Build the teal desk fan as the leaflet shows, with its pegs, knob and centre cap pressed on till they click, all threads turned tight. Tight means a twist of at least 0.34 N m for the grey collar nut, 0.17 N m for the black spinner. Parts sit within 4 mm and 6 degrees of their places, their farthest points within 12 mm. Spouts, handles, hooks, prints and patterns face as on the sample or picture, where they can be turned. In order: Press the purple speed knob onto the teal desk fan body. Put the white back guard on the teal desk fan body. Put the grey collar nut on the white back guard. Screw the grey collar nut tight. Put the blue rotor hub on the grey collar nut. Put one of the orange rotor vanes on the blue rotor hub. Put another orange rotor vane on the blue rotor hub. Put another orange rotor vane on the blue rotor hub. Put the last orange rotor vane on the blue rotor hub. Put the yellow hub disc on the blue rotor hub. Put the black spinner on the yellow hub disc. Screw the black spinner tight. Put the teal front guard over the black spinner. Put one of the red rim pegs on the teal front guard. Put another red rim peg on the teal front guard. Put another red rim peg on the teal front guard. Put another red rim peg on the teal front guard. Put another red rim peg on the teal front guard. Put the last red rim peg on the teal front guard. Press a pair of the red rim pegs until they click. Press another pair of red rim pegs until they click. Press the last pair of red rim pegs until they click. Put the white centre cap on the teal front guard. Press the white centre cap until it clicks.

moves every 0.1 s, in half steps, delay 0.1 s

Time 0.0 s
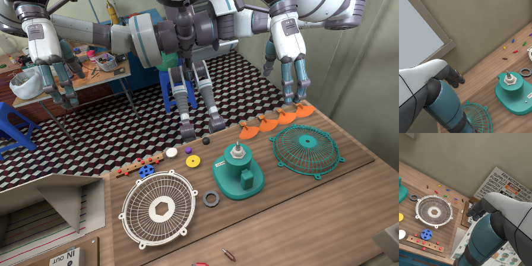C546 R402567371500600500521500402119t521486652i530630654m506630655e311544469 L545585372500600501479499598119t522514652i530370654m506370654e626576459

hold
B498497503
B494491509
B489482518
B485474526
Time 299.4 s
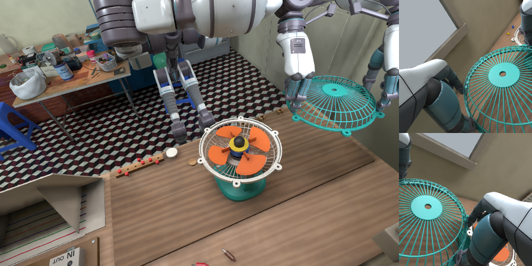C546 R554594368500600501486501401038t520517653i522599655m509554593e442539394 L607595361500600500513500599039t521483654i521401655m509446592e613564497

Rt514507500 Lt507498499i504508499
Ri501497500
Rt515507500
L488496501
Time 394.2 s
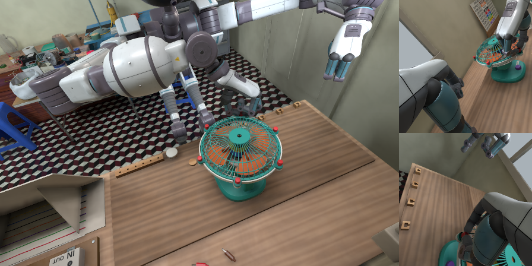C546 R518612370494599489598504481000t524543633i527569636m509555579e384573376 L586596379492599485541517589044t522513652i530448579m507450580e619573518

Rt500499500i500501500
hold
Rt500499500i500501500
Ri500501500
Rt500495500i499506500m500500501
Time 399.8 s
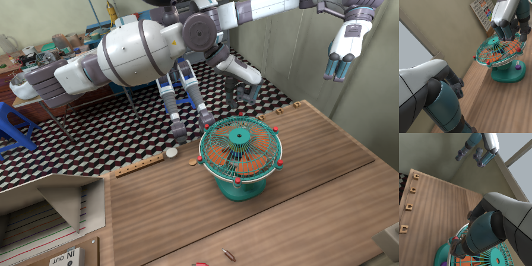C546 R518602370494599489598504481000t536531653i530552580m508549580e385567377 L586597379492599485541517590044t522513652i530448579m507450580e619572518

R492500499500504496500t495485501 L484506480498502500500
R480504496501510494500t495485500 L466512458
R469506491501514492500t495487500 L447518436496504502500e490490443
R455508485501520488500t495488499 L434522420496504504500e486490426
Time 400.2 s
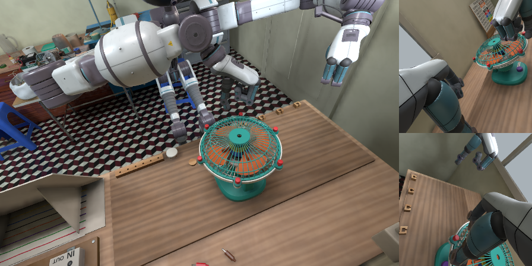C546 R516602370496599489597501477017t530514655i530552580m508549580e382568377 L582598374492598484542518589044t522514652i530448579m507450580e618572515

R445510484502524484500t496489499 L431522414494504503500e482490422
R439512483500528480500t496490499 L431522414494502501500
R437512483498528480500t497491499 L429524414494502501500
R437510483498528480500t499492499 L429522414494504501500e473498417
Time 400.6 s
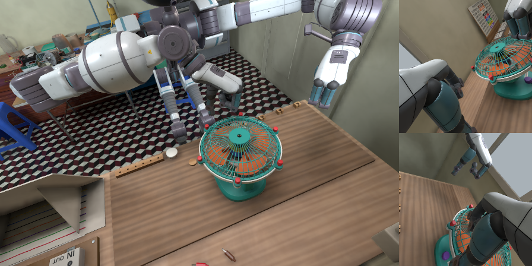C546 R506604367506599490591491460030t524500654i530552580m508549580e368572380 L568602357490598481544521587044t522514652i530448579m507450580e615570499

R437512483498528482500t501493499 L429524414494504503500e469500414
R437512483496530481500t501494500 L431522412494504503500e465502414
R439512483496530481500t501496500 L431526414494504503500e463506415
R445512486496526483500t499496499 L433524414494504501500
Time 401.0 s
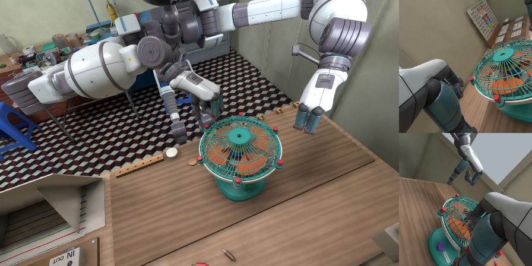C546 R494606363516598485579478443039t525491653i530552580m508549580e352577385 L554607339487597478546525585044t522514652i530448579m507450580e609570482

R457514489497520488500t497495499 L433522416494502501500
R473516493497512492500 L443526429494502501500
R489516495 L465528454
R500512500 L488524481e490508481
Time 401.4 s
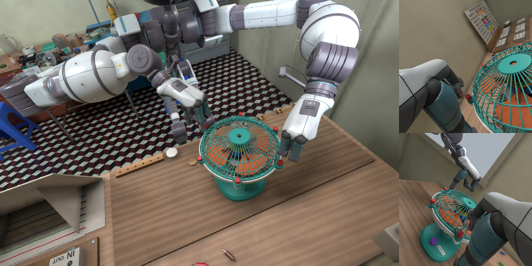C546 R486609361522596481570471434044t522486652i530552580m508549580e342582390 L541612324486596476548528583044t522514652i530448579m507450580e600573465

L498512496e498498498
Re502492500
hold
L500498500
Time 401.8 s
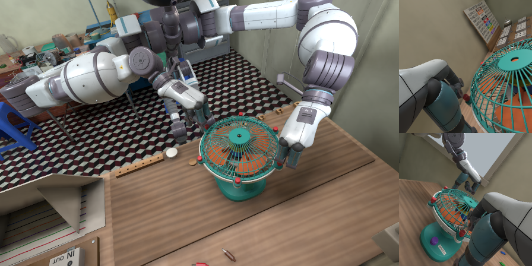C546 R487610361522596481570471435044t522486652i530552580m508549580e342583390 L541614322486596475548529583044t522514652i530448579m507450580e599573463

R498506500
R500510498 L502508498500500502500
R500516498 L502514500
R498522500 L502520500
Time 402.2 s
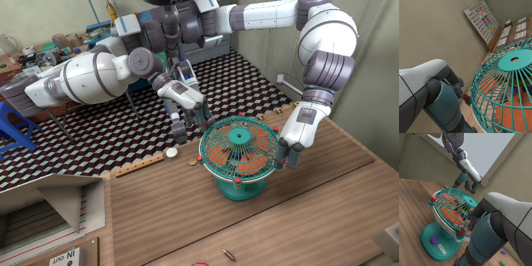C546 R486611361522596481570471435044t522486652i530552580m508549580e341582390 L541615322485596475547529583044t522514652i530448579m507450580e599573463

R498524500 L500518500
R498524500 L498516500
R498524498 L498512500
R498520498 L498510498
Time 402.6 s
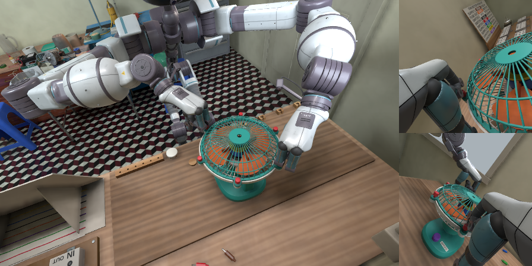C546 R486616361522596481570471435044t522486652i530552580m508549580e341585390 L541618322485596475547529583044t522514652i530448579m507450580e600576463

R498516500 L498508498
R500512500 L498512498i499500501
R500512498 L500516498
R500516496 L500522496
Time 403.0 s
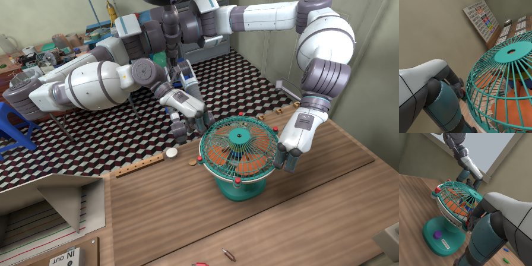C546 R486619361522596481570471435044t522486652i530552580m508549580e340587390 L540619322485595474547530583044t522514652i530448579m507450580e599576463

R501520494 L503526494i500501502
R503526492 L503530494i500502502
R503532492 L503534492i501502502
R505532492 L503532492
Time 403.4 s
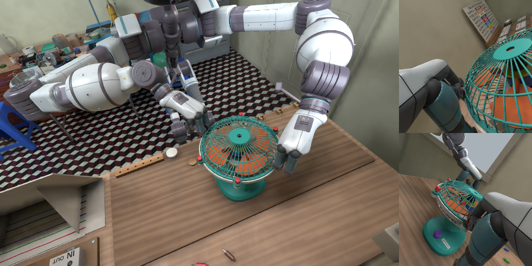C546 R485620361523595480569470435044t522486652i530552579m508549580e340588390 L540620322485595474547530583044t522514652i530449580m507450580e599578462

R505536492 L503538492
R505542490 L503544492i501499502
R505546490e506506497 L503548490i500499502
R505548490 Li500498502
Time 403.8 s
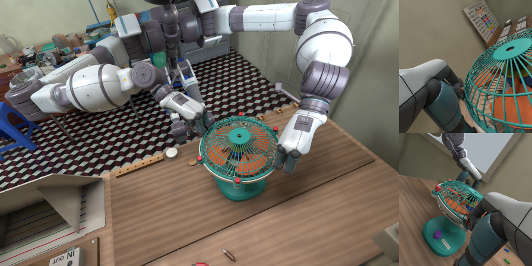C546 R486620361524595480569468435045t522486652i530553579m508549580e340589391 L540620322484595473547531583044t522514652i531448579m507450580e599579462

Li499499503
Li498500503
Ri500499501 Li498501504
Ri500500501 L503548490i498502505
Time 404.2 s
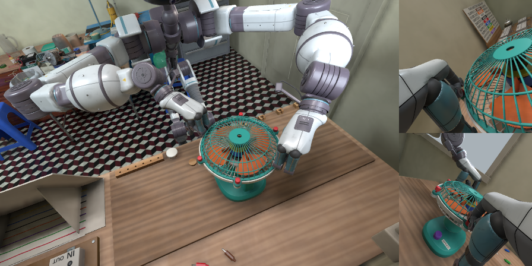C546 R486620361525595480569468435045t522486652i530553578m508549580e340588391 L540620322484595473547531583045t522514652i529447579m507450580e599579462

R505540490 L503540492i500503504
R503528492 L503528494i501503504e498492498
R503508494 L501510494i503503503e498484500
R500484498 L500484498i503502502e498480500
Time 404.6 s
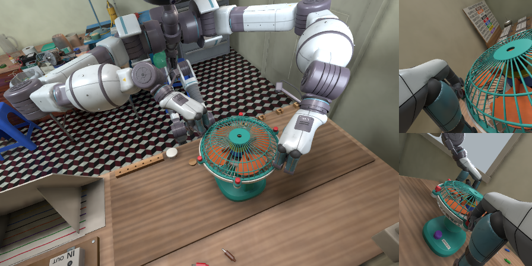C546 R486620361524595480569469435045t522486652i530553579m508549580e340588391 L540620322484595474547530583043t522514652i529449580m507450580e599578462

R500464498 L500466500i503500500e498480500
R500454500 L498454502i501498498e498478502
R500466504 L498464504i499498498e496482498
hold
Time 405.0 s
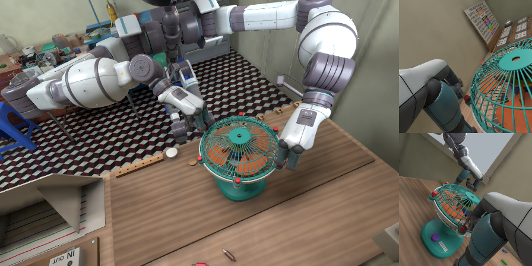C546 R486614360522596481570471435045t522486652i530553579m508549580e340585390 L540614322485596475547529583043t522514652i532449581m507450580e599575462

L502498498i498499499
R500504498
hold
R500498500500502500500 L502500502
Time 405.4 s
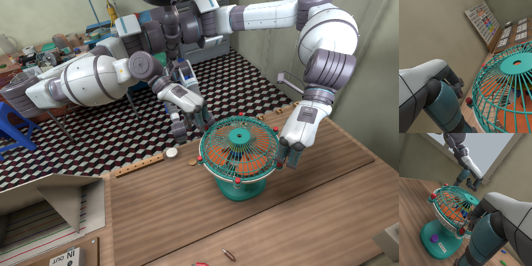C546 R486613360522596481570471435045t522486652i530553579m508549580e341583390 L540613321485596475547529583044t522514652i530448579m507450580e599573462

R499496492500506500500 L514498504500492500500
R498492482500512500500 L532498505500482500500
R496484467500522500500 L550496518500466500500
R495474455500532502500 L558496537500454500500
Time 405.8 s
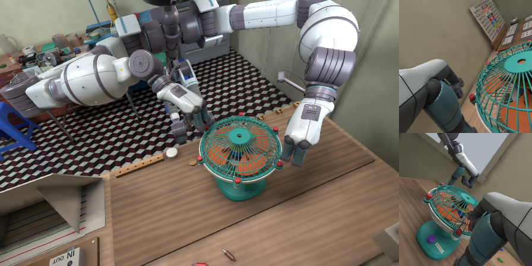C546 R485612358521596480566471431045t522486652i530553579m508549580e341583390 L544612322487596474541529587044t522514652i530448579m507450580e600572464

R494472447500538502500 L546494559500450500500e527446569
R494476445500538502500e536476484 L526496575500452500500e531480568
R492488443500540500500 L513500584500452498500e535512564
R491506433498544500500 L508502591500446498500e530512558
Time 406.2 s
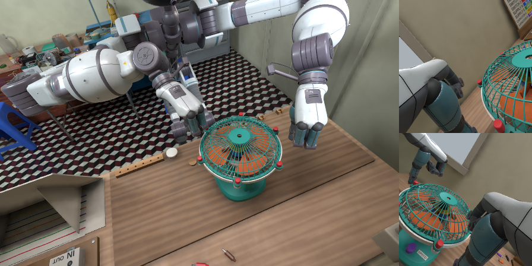C546 R483607348515596476547472416045t522486652i530553579m508549580e347580387 L553612334496596471510529595044t522514652i530448579m507450580e605563477

R492522429498546502500 L494504592502442498500e516496538
R491530433498542502500 L461502578502442500500e494478499
R494528447498534502500 L444502556502448498500
R496528467498520502500 L450512531502466498500
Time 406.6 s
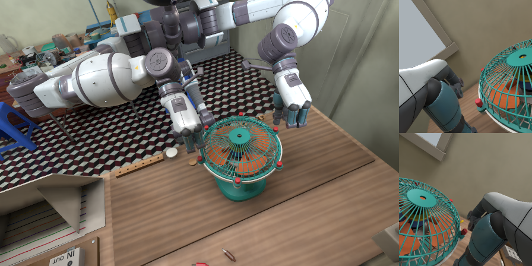C546 R481610334507596473521472406045t522486652i530553579m508549580e356579383 L550612351507596471474529592044t522514652i530448579m507450580e609564485

R498524486 L472518513502482498500
R500514498500502500500 L492516503
R502504502500502500500 L498506502
hold
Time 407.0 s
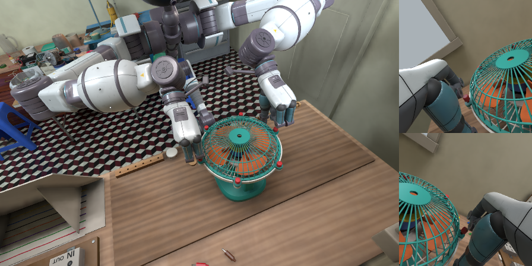C546 R481614331505596472515472405045t522486652i530553579m508549580e359581382 L545614354511596473463529588044t522514652i530448579m507450580e606562479

hold
R500502500
hold
hold
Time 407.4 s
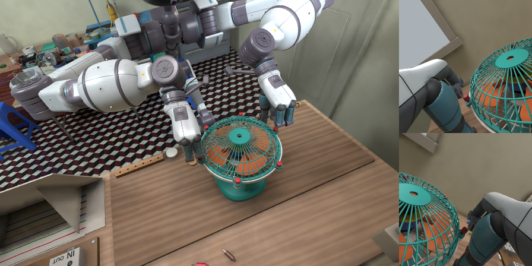C546 R481614331505596472515472405045t522486652i530553579m508549580e359581382 L545614354511596473463529588044t522514652i530448579m507450580e606562479

R500502500
hold
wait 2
R500508498 L500508500
R500516496 L500516498
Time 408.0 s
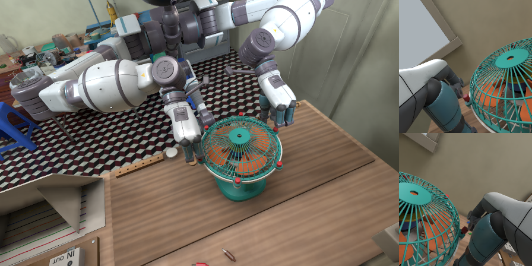C546 R481614331505596472515472405045t522486652i530553579m508549580e359581382 L545614354511596473463529588044t522514652i530448579m507450580e606562479

R500522496500498500500 L500522498
R500520496 L500522498502500498500
R500514500 L500518502
R500510502 L500512502
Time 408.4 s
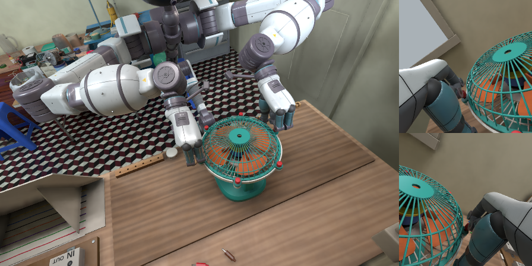C546 R481618331505596472516472405045t522486652i530553579m508549580e359583382 L545618354512596474463528589044t522514652i530448579m507450580e606564478

R502508504 L502510502
R504512504 L502512502i500500501
R504516500e504500498 L502518498e502502500
R504522498e502500498 L502524496i500501502e502504498
